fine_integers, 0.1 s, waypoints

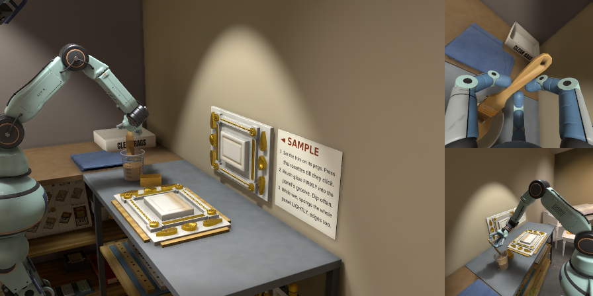R 533 200 246, 14 91 -38, 98 -8 17, 21, tips 0 -22 133, 12 13 131, -15 8 131. Base. Camera -118 -1899 755, 46 84 -27, 88 -48 1
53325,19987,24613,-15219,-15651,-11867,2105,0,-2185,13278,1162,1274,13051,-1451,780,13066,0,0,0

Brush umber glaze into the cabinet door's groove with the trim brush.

53325,19987,19213,-15236,-15644,-11857,650,0,-1769,13116,1262,1074,13051,-1410,471,12952,60,27,-1
